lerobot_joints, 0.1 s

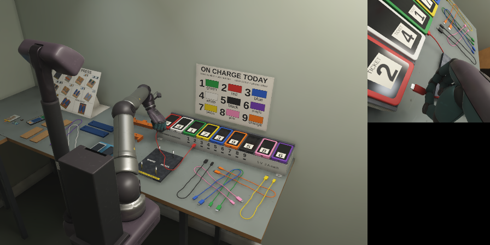R joints -37 64 -25 38 -4 102 116, 616 217 893, -10 8 -99, -14 -99 -6, 0, tips 16 39 107, 19 51 108, 7 45 64, -10 43 57, -22 41 52. Torso joints 595. Base. Camera -628 -623 1802, 76 42 -49, 48 -88 0
{"j1.pos": -36.7, "j2.pos": 64.2, "j3.pos": -25.4, "j4.pos": 37.8, "j5.pos": -3.6, "j6.pos": 102.2, "j7.pos": 116.2, "grip.pos": 0, "thumb_x.pos": 15.6, "thumb_y.pos": 38.6, "thumb_z.pos": 106.6, "index_x.pos": 19.2, "index_y.pos": 51.1, "index_z.pos": 108.2, "middle_x.pos": 6.7, "middle_y.pos": 44.6, "middle_z.pos": 63.7, "ring_x.pos": -9.9, "ring_y.pos": 43.1, "ring_z.pos": 56.7, "little_x.pos": -22.1, "little_y.pos": 41.2, "little_z.pos": 51.6, "t1.pos": 595.2, "forward.pos": 0.0, "left.pos": 0.0, "turn_left.pos": 0.0}

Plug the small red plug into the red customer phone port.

{"j1.pos": -36.6, "j2.pos": 64.3, "j3.pos": -25.4, "j4.pos": 37.7, "j5.pos": -3.6, "j6.pos": 102.3, "j7.pos": 116.2, "grip.pos": 0, "thumb_x.pos": 20.6, "thumb_y.pos": 60.6, "thumb_z.pos": 90.6, "index_x.pos": 24.1, "index_y.pos": 31.1, "index_z.pos": 91.2, "middle_x.pos": 6.4, "middle_y.pos": 44.7, "middle_z.pos": 64.5, "ring_x.pos": -10.0, "ring_y.pos": 42.8, "ring_z.pos": 56.8, "little_x.pos": -21.9, "little_y.pos": 41.2, "little_z.pos": 51.6, "t1.pos": 595.2, "forward.pos": 0.1, "left.pos": 0.0, "turn_left.pos": 0.0}
